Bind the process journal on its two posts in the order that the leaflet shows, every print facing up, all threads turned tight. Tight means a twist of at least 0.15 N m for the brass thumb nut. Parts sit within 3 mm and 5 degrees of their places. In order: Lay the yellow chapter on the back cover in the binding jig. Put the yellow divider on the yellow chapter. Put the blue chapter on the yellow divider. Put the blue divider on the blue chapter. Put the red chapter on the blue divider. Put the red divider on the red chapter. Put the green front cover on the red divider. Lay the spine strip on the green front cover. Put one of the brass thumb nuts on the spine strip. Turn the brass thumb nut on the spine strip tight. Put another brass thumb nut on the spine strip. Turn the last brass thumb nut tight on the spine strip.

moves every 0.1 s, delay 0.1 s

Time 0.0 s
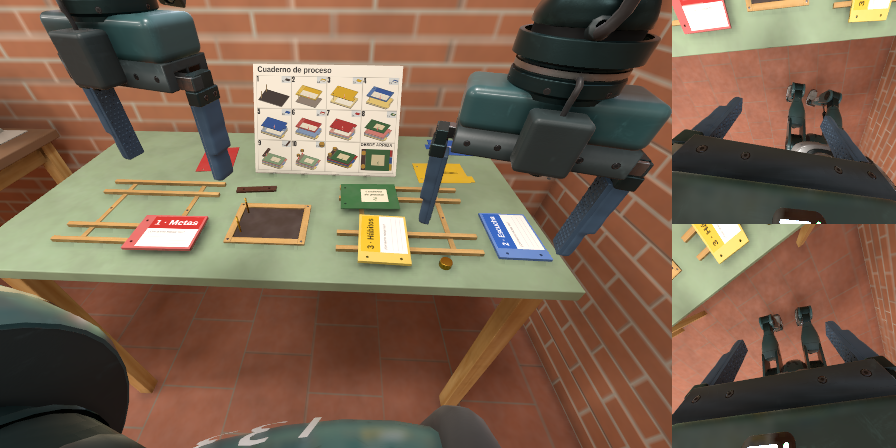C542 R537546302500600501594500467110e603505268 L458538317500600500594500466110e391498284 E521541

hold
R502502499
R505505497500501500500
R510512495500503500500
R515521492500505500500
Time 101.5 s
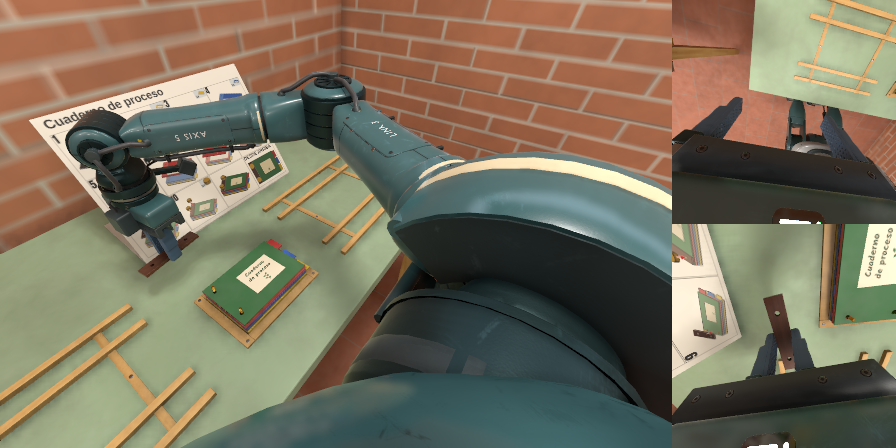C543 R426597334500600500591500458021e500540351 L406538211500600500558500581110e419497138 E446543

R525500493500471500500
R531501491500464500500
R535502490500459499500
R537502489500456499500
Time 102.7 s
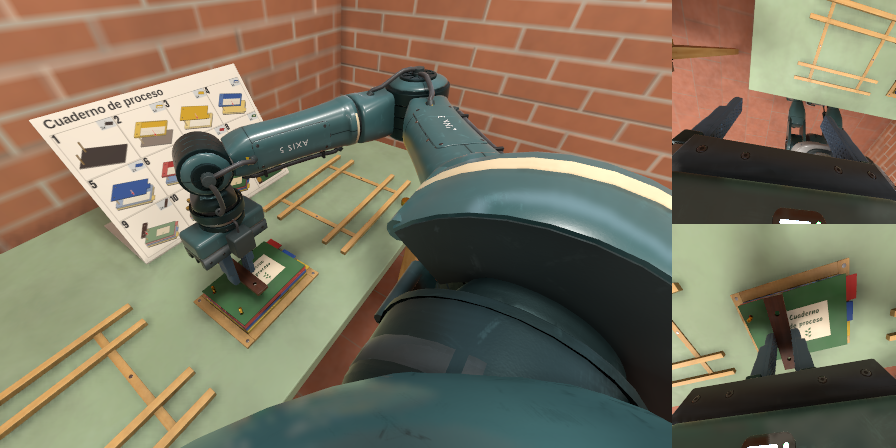C543 R460600326500600500558500582021e528540357 L406538211500600500558500581110e419497138 E446543

R501500500500499500500
R500500500
hold
R499500499
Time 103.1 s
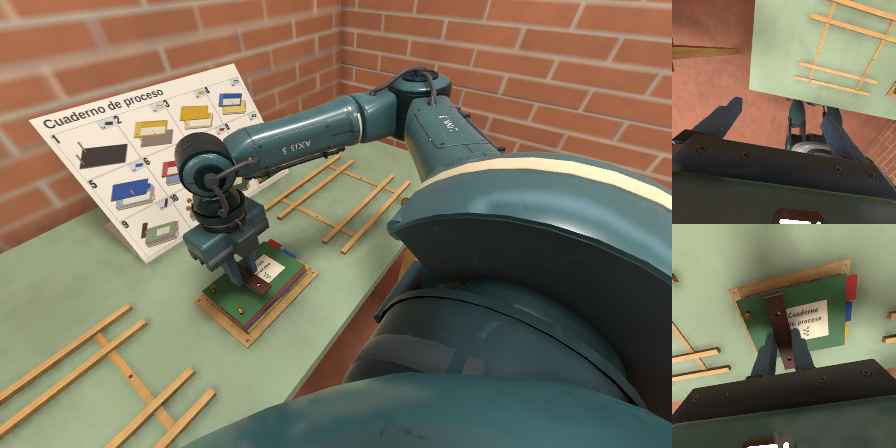C543 R460600325500600500556500583021e528540357 L406538211500600500558500581110e419497138 E446543

R495500494
R491501488
R488502484
R487503482
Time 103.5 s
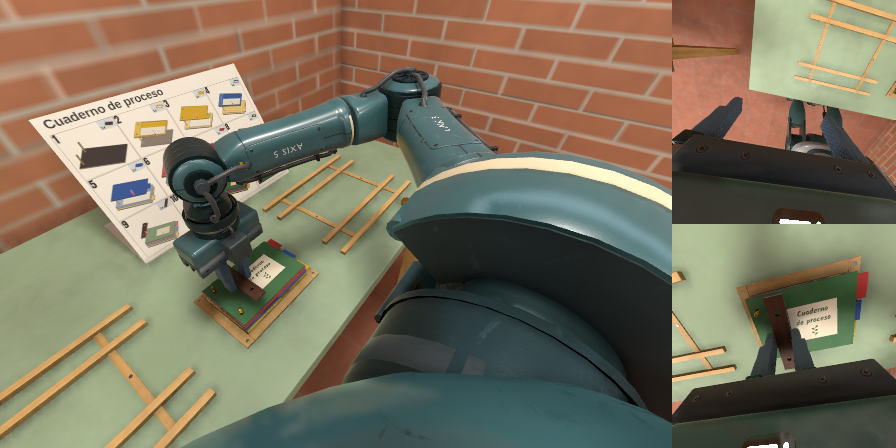C543 R457600321500600501556500583021e523540357 L406538211500600500558500581110e419497138 E446543

R490503486
R494503492
R497502496499500500500
R499501499
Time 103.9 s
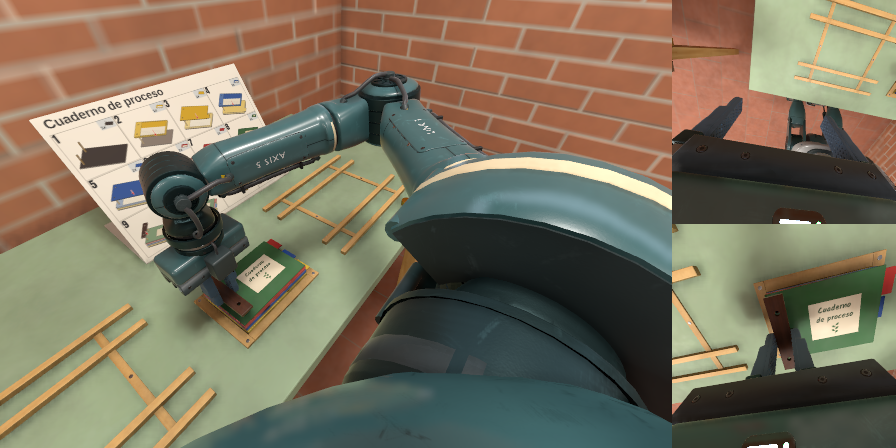C543 R454602317500600500556500583021e517541356 L406538211500600500558500581110e419497138 E446543

hold
hold
R500501500
R500502500
R500503500
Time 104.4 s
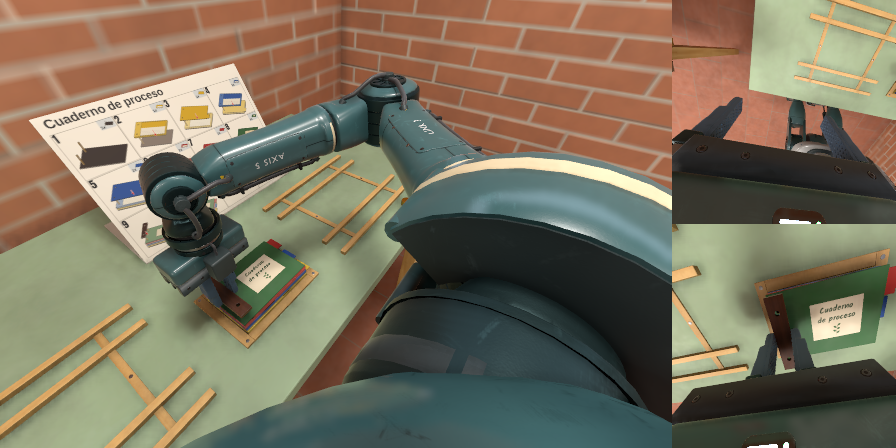C543 R454602317500600500556500583021e518541356 L406538211500600500558500581110e419497138 E446543

R500505500
R500509500
R500511500
R500508500
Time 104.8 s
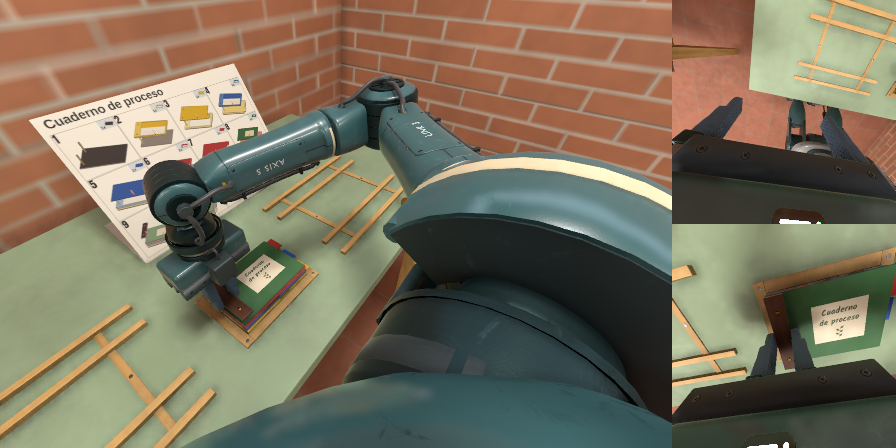C543 R454606317500600500556500583021e517543356 L406538211500600500558500581110e419497138 E446543

R500504500
hold
hold
R500500500500500500511
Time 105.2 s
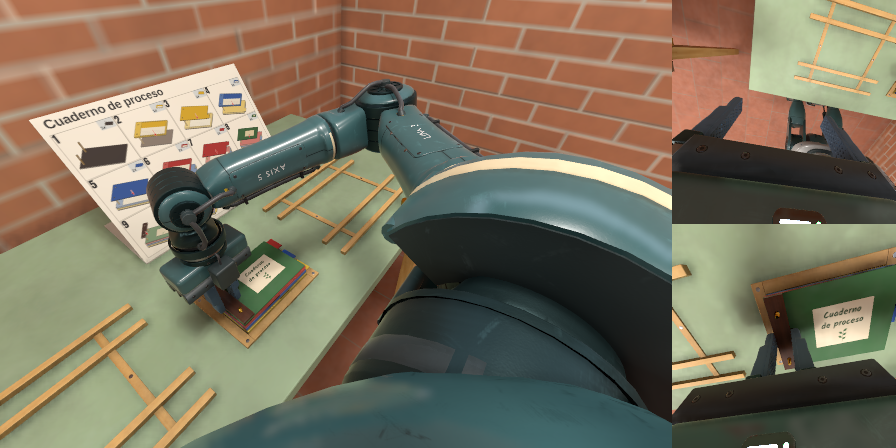C543 R454607317500600500556500583021e517544356 L406538211500600500558500581110e419497138 E446543

hold
hold
hold
R500499500
R500494500
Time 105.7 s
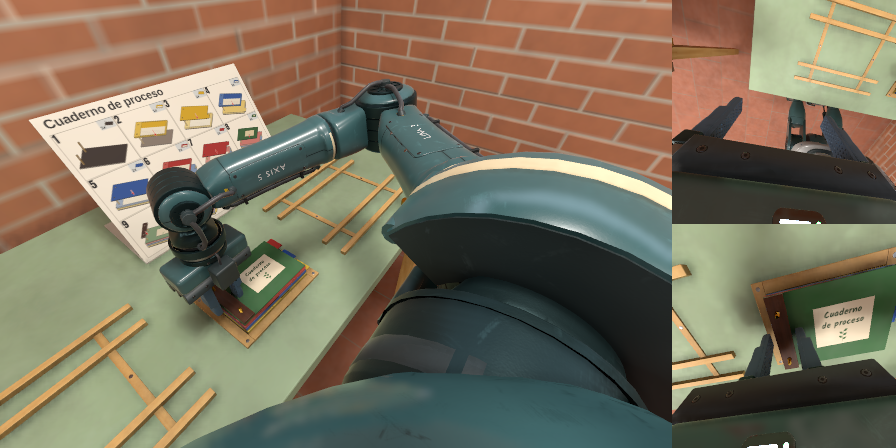C543 R454606317500600500556500583032e517544356 L406538211500600500558500581110e419497138 E446543

R500489500
R500485500
R500485500
R500491500
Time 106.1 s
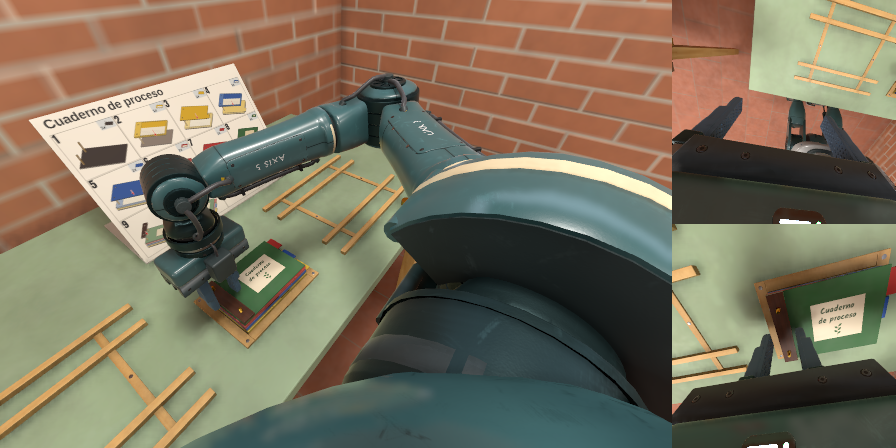C543 R454601317500600500556500583032e518541356 L406538211500600500558500581110e419497138 E446543

hold
R500499500
hold
R501500501500501500524
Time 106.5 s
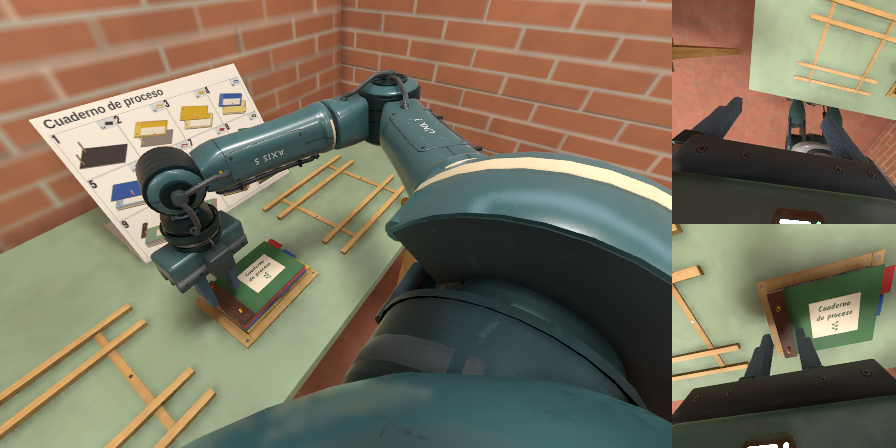C543 R454600317500600500557500583032e518541356 L406538211500600500558500581110e419497138 E446543

R506500505500506500500
R512499510500512500500
R521498517500520500500e528497502
R529498524500528500500e539495501
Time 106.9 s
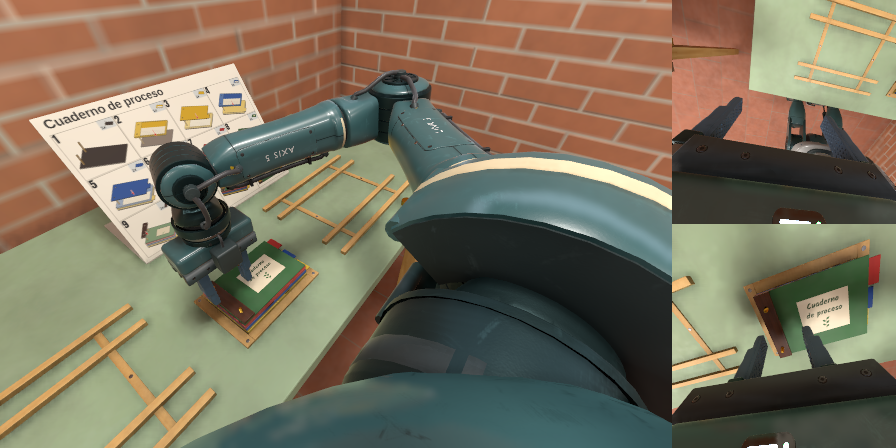C543 R459599321500600500570500571056e525540357 L406538211500600500558500581110e419497138 E446543

R537498530500536500500
R543498534500542500500
R545498536500544499500
R546498537500544499500
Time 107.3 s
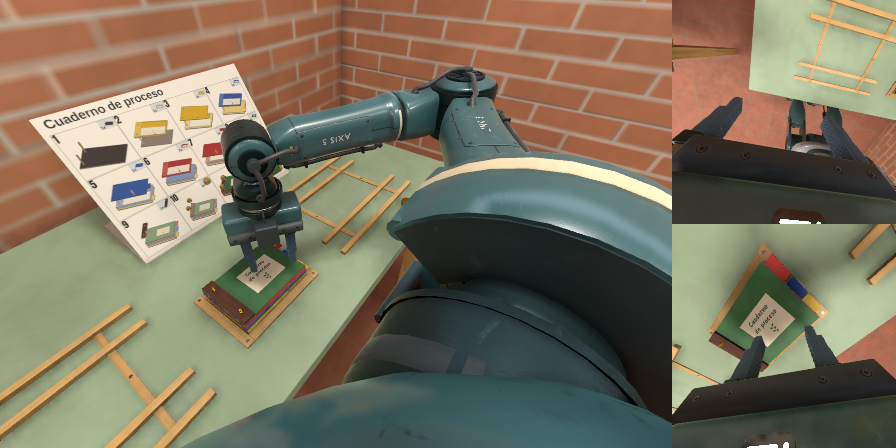C543 R476599336499600500598501518056e549540355 L406538211500600500558500581110e419497138 E446543

R545498537500544499500
R545499537501544500500
R545499536501544500500
R545498536500544499500
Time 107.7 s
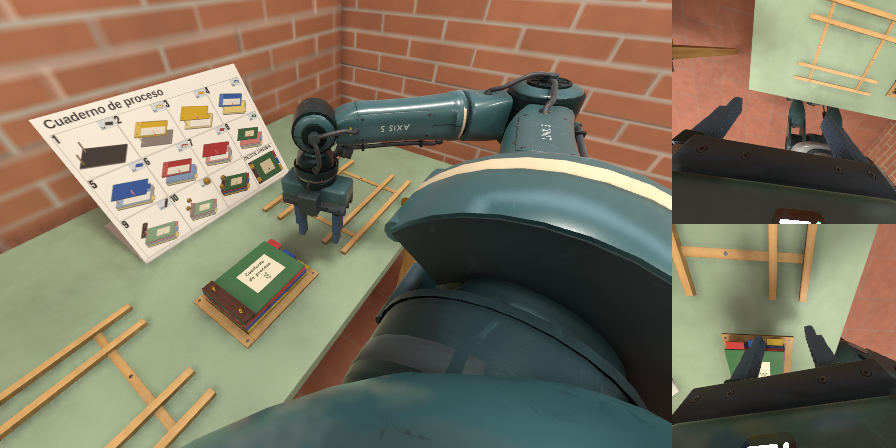C543 R498598354499600500584501445056e571539345 L406538211500600500558500581110e419497138 E446543

R545499537500544499500
R545500537500544499500
R545499537500544500500e522501481
R545499536501543500500e518503484
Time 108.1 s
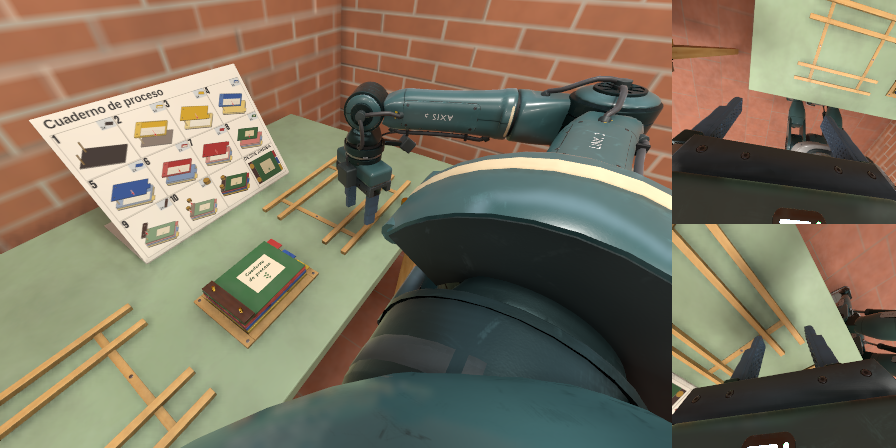C543 R518597371499600500531500405056e583538336 L406537211500600500558500581110e419497138 E446543

R545499536501543499500e513501488
R544500536500543499500e508499492
R539500533500539500500e505500495
R535500528501534500500e503501498
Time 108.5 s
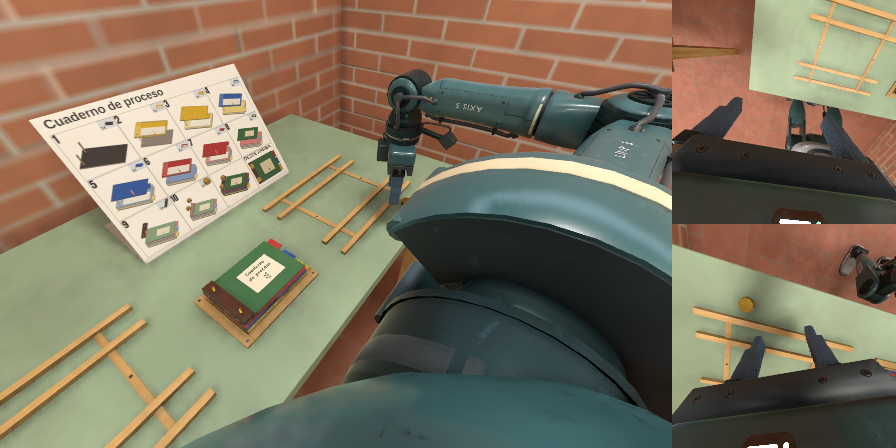C543 R534597385499600499476499403056e587538332 L406538211500600500558500581110e419497138 E446543

R527500522501527499500e501500499
R520500517501520499500e499500501
R513500511500513499500e499500501
R508500507500507500500e500500500
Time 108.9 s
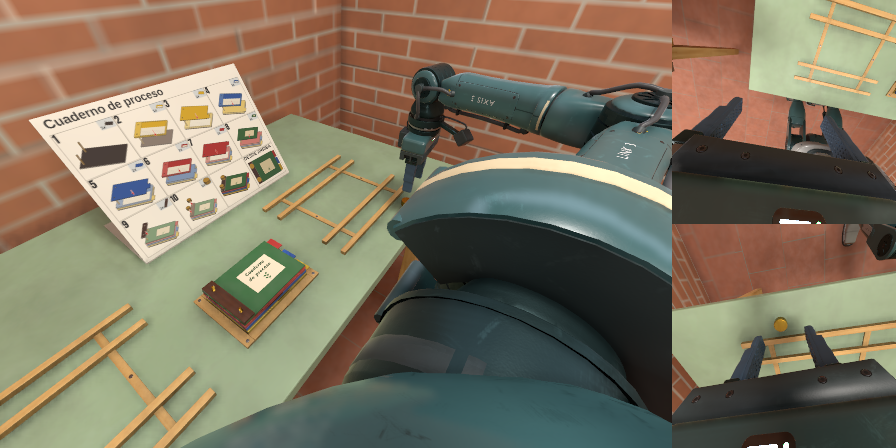C543 R544597393500600500445500417056e587539332 L406538211500600500558500581110e419497138 E446543

R503500503501503500500e500500500
Re500500500
R500500500
hold
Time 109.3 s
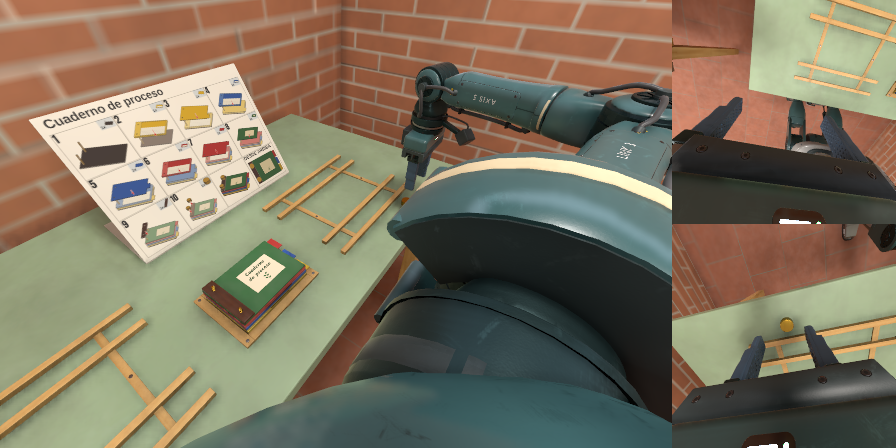C543 R544597394500600500443500418056e587539332 L406538211500600500558500581110e419497138 E446543

R500501500500500500482
R498506501
R496513502
R495520502
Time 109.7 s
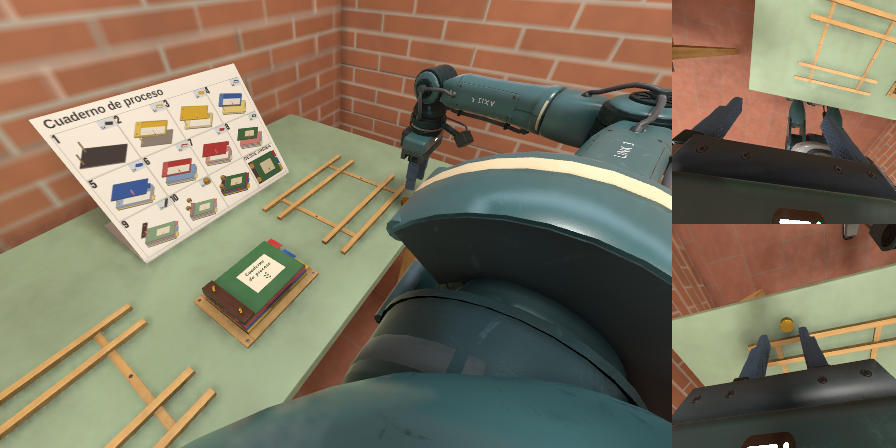C543 R544600394500600500443500418038e587538333 L406538211500600500558500581110e419497138 E446543

R495524501
R497525501
R499524500
R499519500
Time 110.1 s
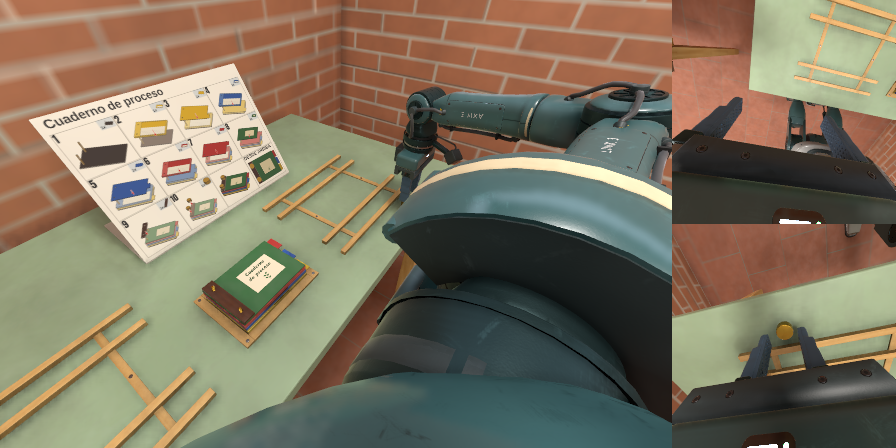C543 R542612394500600500443500418038e585538335 L406538211500600500558500581110e419497138 E446543

R500514500
R500509500
R500505500500500500479
hold
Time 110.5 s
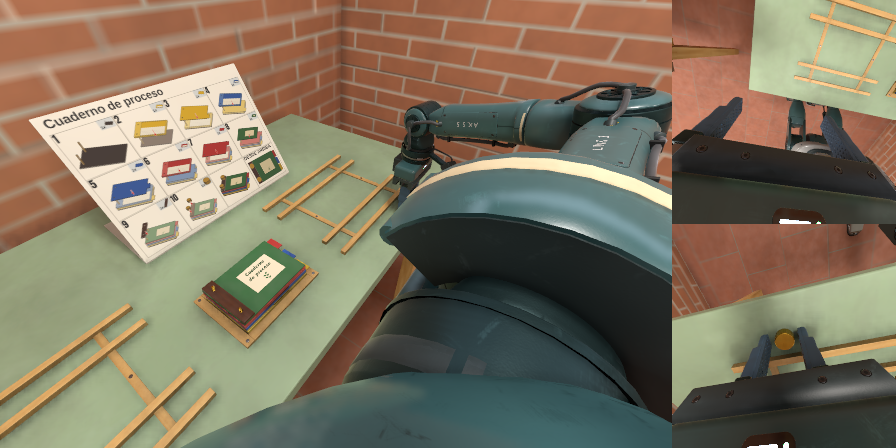C543 R542615394500600500443500418034e584538336 L406538211500600500558500581110e419497138 E446543

hold
R501502501
hold
R501499501
R500494501500500500490
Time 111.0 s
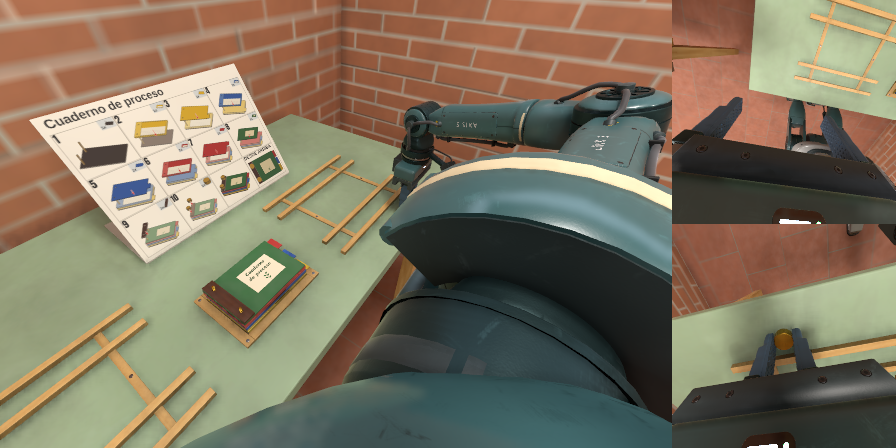C543 R542615394500600500443500418024e584538336 L406538211500600500558500581110e419497138 E446543

R500483500
R500473499e505501495
R500469500e504502497
R500469500e502501498
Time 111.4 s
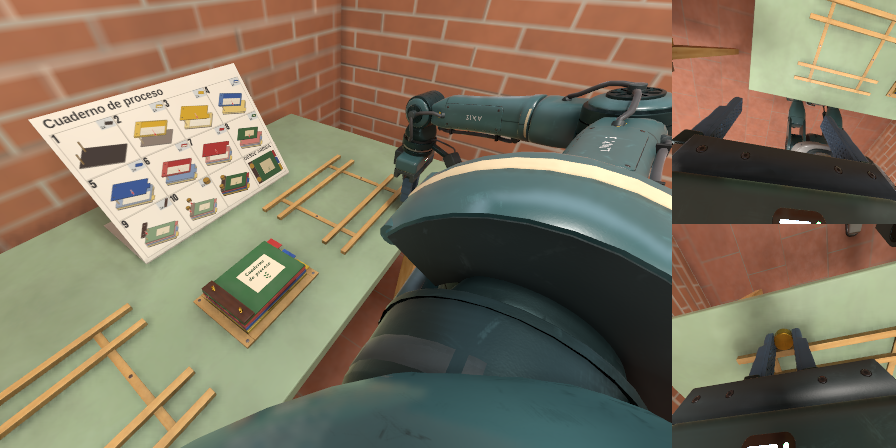C543 R542604394500600500443500418023e586538334 L406537211500600500558500581110e419497138 E446543

R500476500e501500499
R500484500e500500500
Re499501501
R499498500
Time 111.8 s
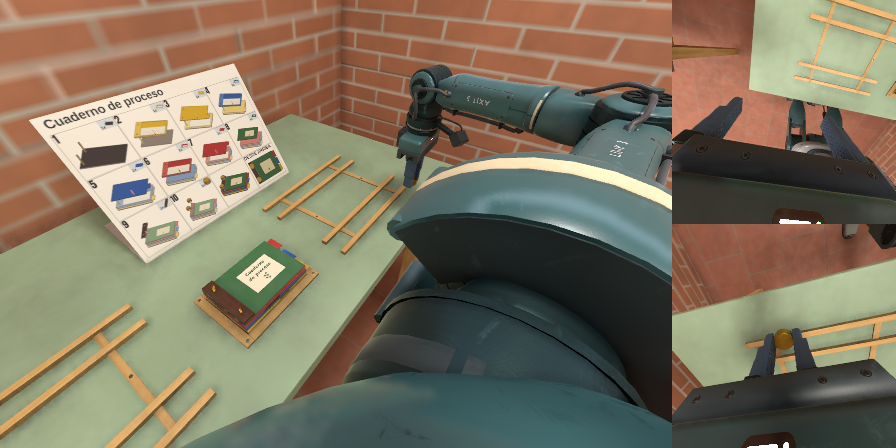C543 R542597394500600500443500418023e586539333 L406538211500600500558500581110e419497138 E446543

hold
hold
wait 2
R495500497499494500500
R489500492499487500500
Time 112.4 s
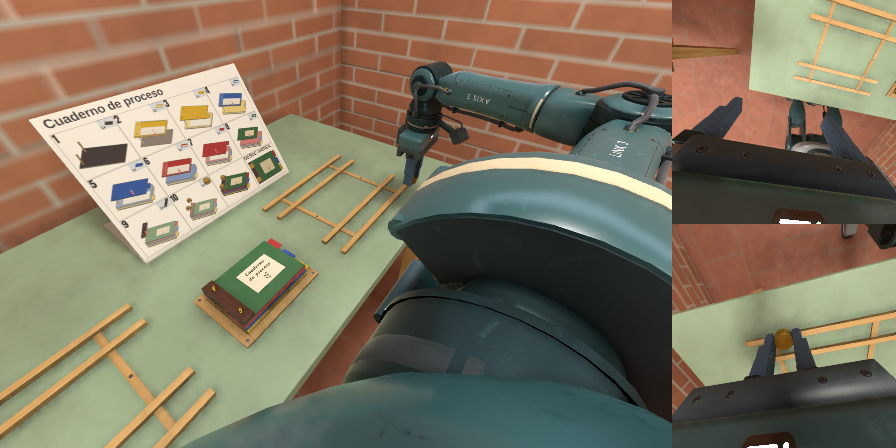C543 R542597394500600500444500417023e586539334 L406538211500600500558500581110e419497138 E446543

R480500486500479500500
R473500481500471500500
R467499477500463501500
R462500473499457501500
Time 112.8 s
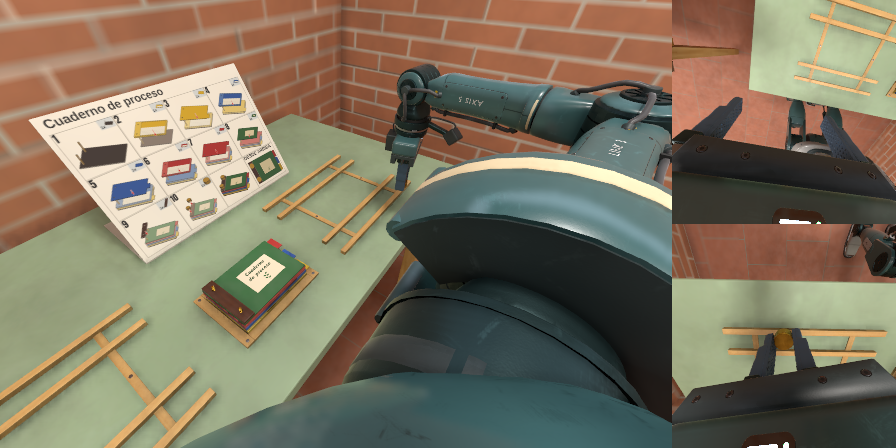C543 R532597387500600500478500402023e585538334 L406538211500600500558500581110e419497138 E446543

R459500471499454500500
R459500471500454500500
R460500472500455501500
R459500472499455501500
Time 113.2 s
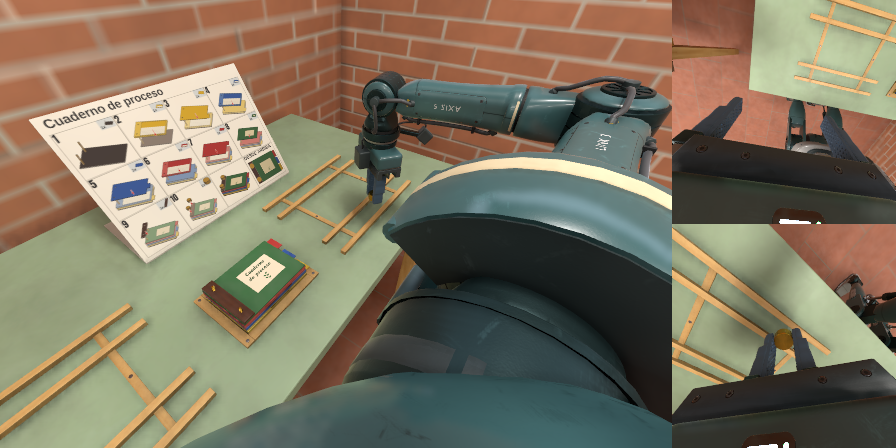C543 R515597374500600500546500411023e580538339 L406538211500600500558500581110e419497138 E446543

R459500471499455500500
R459501471500454500500
R459501471500454501500
R460500471499455501500e470500519
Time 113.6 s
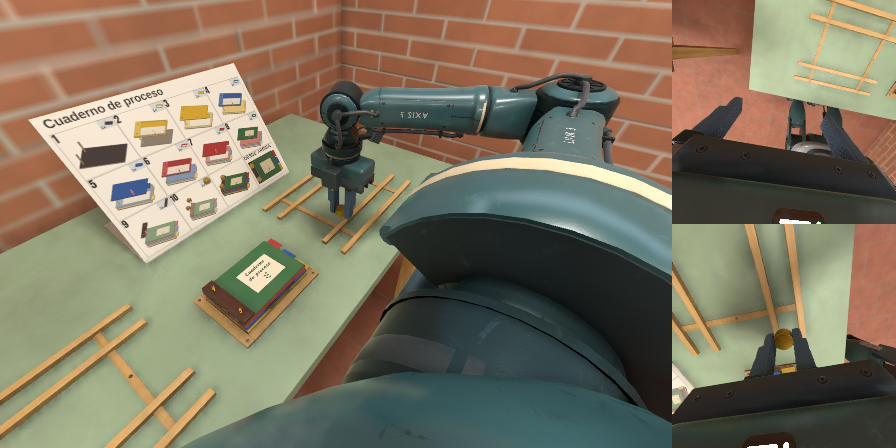C543 R497597361500600500592500462023e569539347 L406538211500600500558500581110e419497138 E446543

R460500471499454500500e465499519
R459501472500454500500e462499518
R459502472500454501500e459500516
R459501471500455501500e457500513
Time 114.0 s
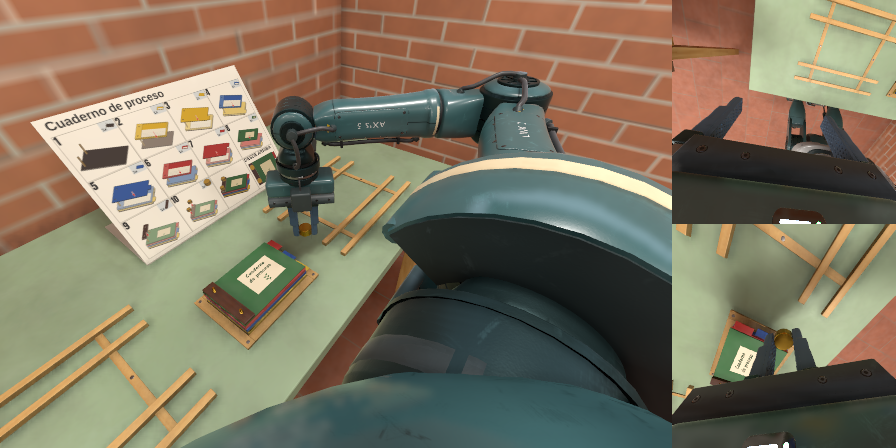C543 R479599348500600500595500530023e552540354 L406539211500600500558500581110e419497138 E446543

R459501471500455500500e454501511
R459501471499454500500e452500508
R459501472499454501500e452500504
R460501472500455501500e453500501
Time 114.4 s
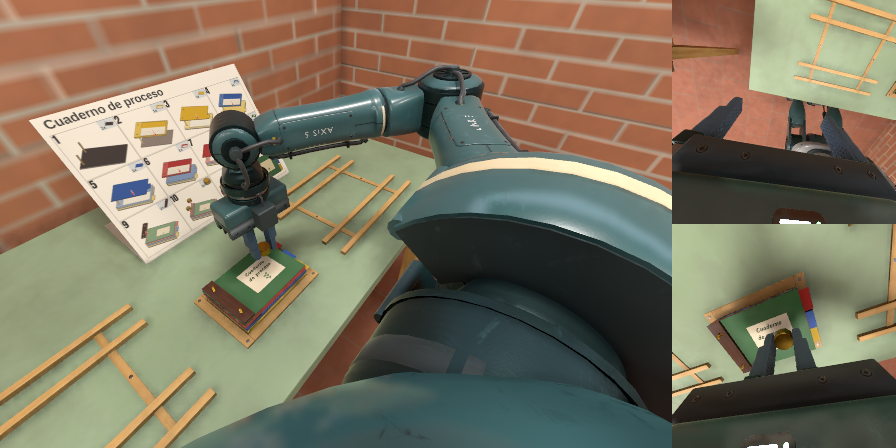C543 R462599335500600499553500585023e531539357 L406538211500600500558500581110e419497138 E446543

R464502474500459501500
R469502478500465501500
R476501483500472500500
R482501487500479500500
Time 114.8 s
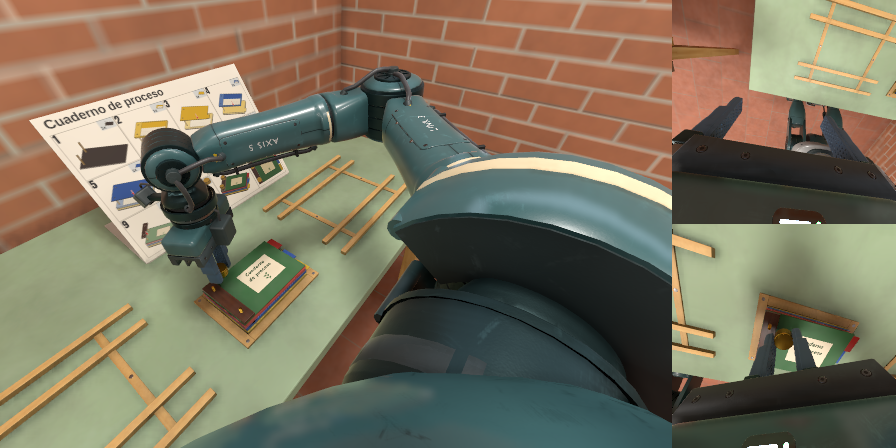C543 R447599324500600500498500600023e514540355 L406538211500600500558500581110e419497138 E446543

R487501491500486501500
R492500495500491501500
hold
hold
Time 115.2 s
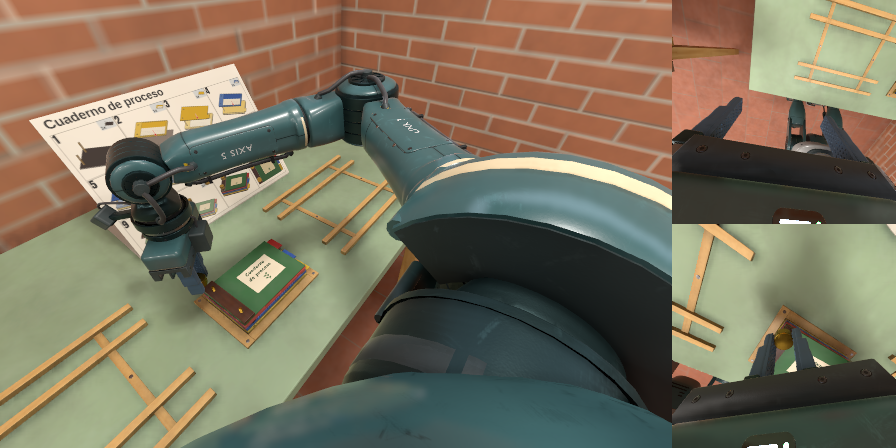C543 R442599321500600500478500598023e509540354 L406538211500600500558500581110e419497138 E446543

R500500500
hold
R501500500500499500500
R507501501500495500500
R512503501500492500500
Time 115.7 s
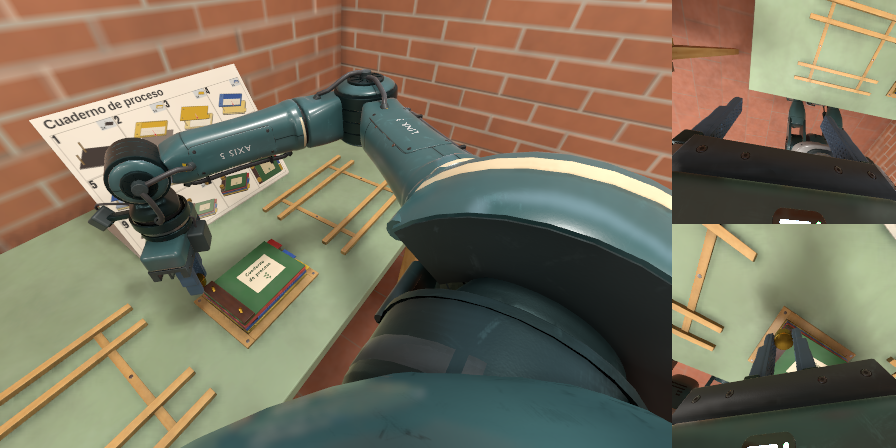C543 R443600321500600500475500597023e511540354 L406538211500600500558500581110e419497138 E446543

R511506501500493500500
R508507501500495499500
R504504501500497499500
hold
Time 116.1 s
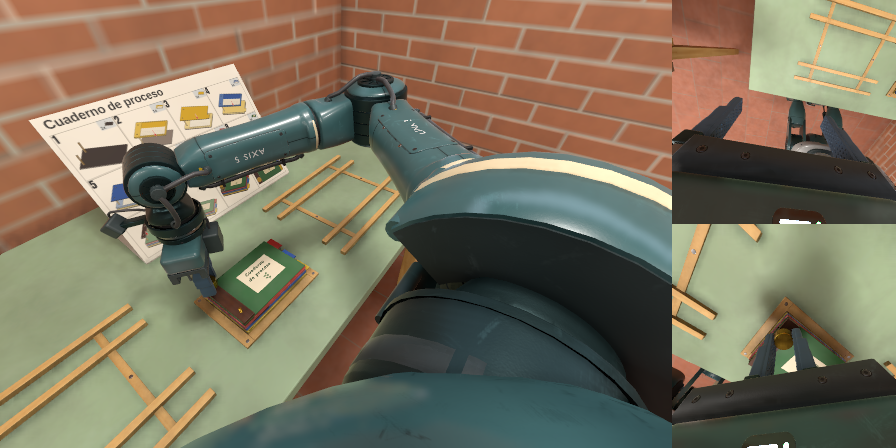C543 R447602321500600500468500595023e513541355 L406538211500600500558500581110e419497138 E446543

hold
R500501501
hold
R499502501
R499502501
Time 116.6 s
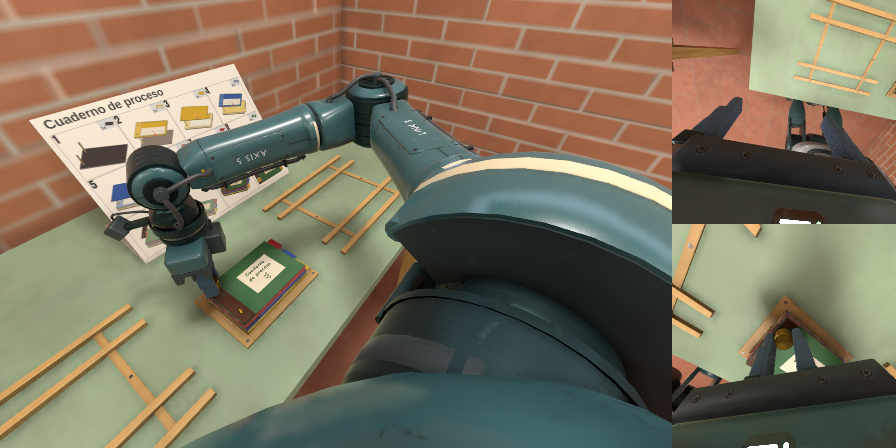C543 R447603322500600500467500594023e513541355 L406538211500600500558500581110e419497138 E446543

R499502500
R499501499
R500501498
hold
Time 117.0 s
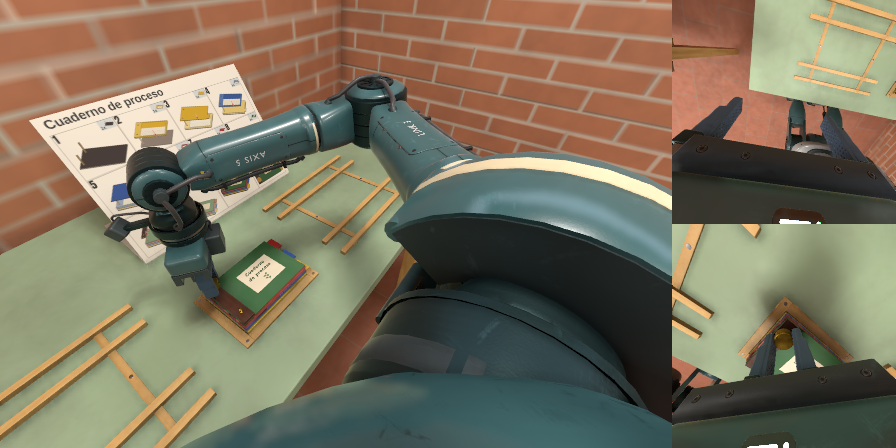C543 R446603322500600500467500595023e513542355 L406538211500600500558500581110e419497138 E446543

R501500499
R502500500
R501501501
R500501502
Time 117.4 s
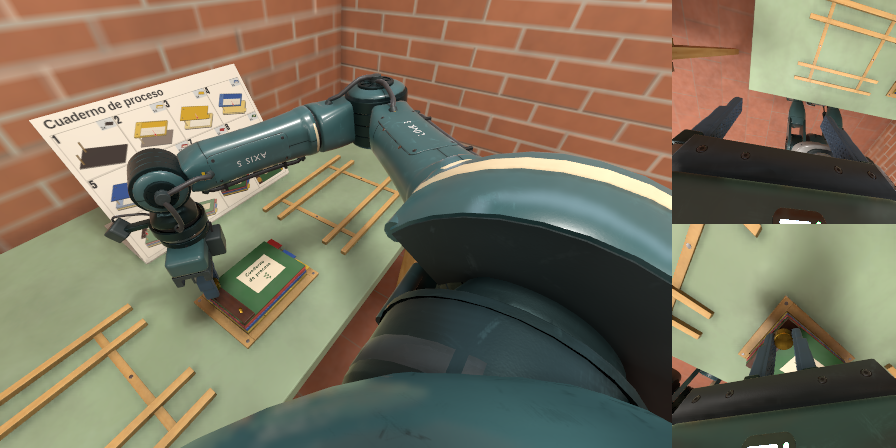C543 R447603321500600500467500594023e514542355 L406538211500600500558500581110e419497138 E446543

R500501501
R500501500
hold
hold
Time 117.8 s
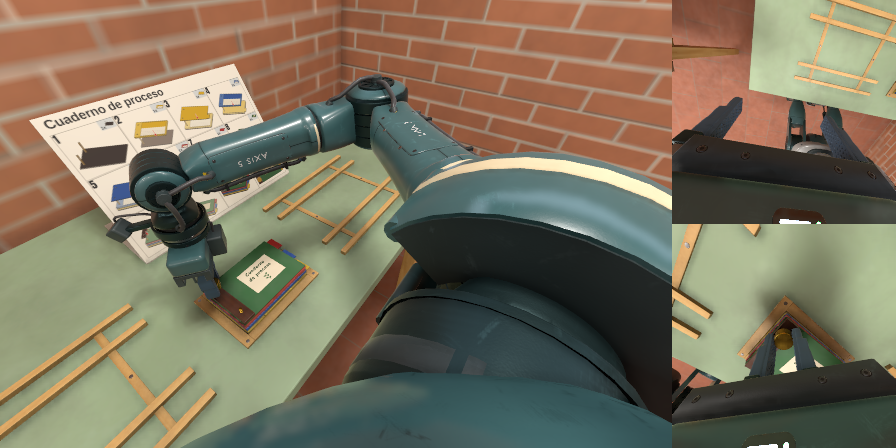C543 R447604322500600500467500594023e514542355 L406538211500600500558500581110e419497138 E446543

hold
R500502500
R500503500
R500503500
hold
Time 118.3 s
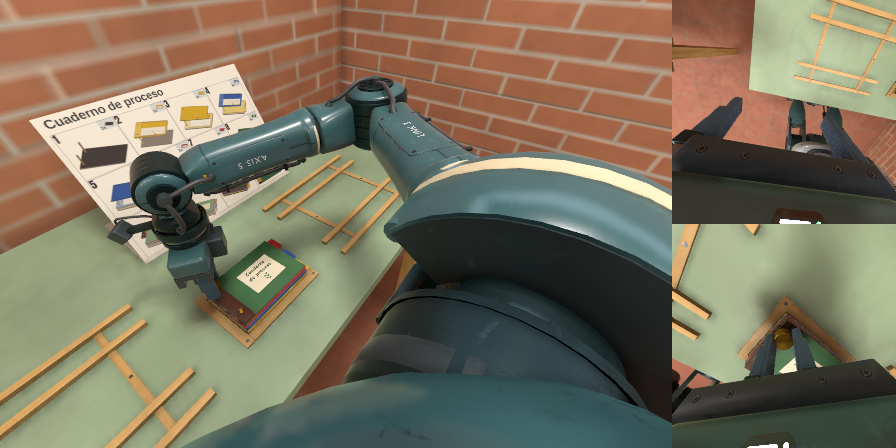C543 R447604322500600500467500594023e513542355 L406538211500600500558500581110e419497138 E446543

hold
R500502500500515500500
R500502500500531500500
R500502500500545500500e500499500
R500502500500555500500
